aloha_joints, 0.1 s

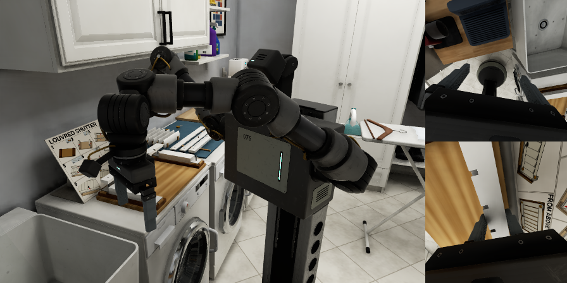R joints -8 131 -49 111 -24 22 -99, 257 -661 90, 0 0 -100, 46 -89 0, 40. L joints 132 -16 -147 46 -75 75 139, 605 60 335, 0 0 -100, 0 -100 0, 110. Torso joints 691. Base. Camera 825 552 692, -61 -70 -37, -75 66 0
[2.310, -0.282, -2.559, 0.800, -1.314, 1.309, 2.431, 1.00, -0.136, 2.293, -0.859, 1.937, -0.424, 0.389, -1.727, 0.36, 0.691, 0.000, 0.000, 0.000]

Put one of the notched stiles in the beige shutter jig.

[2.310, -0.282, -2.559, 0.800, -1.314, 1.309, 2.431, 1.00, -0.140, 2.288, -0.854, 1.937, -0.425, 0.383, -1.721, 0.29, 0.691, 0.000, 0.000, 0.000]
